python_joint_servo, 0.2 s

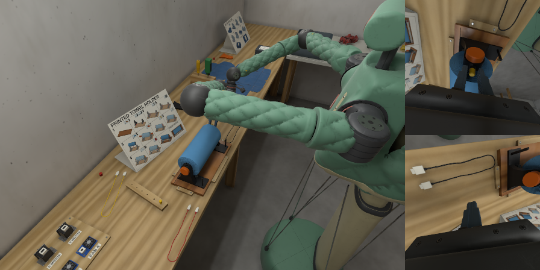R joints 78 61 -99 108 -83 56 40, 713 -275 124, 0 42 -91, -1 91 42, 0. L joints 97 13 -117 98 -89 83 -6, 709 -47 162, 0 34 -94, -100 0 0, 23. Torso joints 845. Base. Camera 272 1005 1098, 32 -67 -67, -90 -43 -1
right.servo_j([1.370, 1.056, -1.730, 1.877, -1.440, 0.970, 0.699])
right.gripper.move(0.000)
left.servo_j([1.693, 0.220, -2.042, 1.710, -1.558, 1.454, -0.108])
left.gripper.move(0.023)
torso.move(0.845)
base.move(0.000, 0.000, 0.000)

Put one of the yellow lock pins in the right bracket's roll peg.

right.servo_j([1.369, 1.055, -1.730, 1.875, -1.439, 0.969, 0.698])
left.servo_j([1.693, 0.218, -2.042, 1.708, -1.555, 1.457, -0.110])
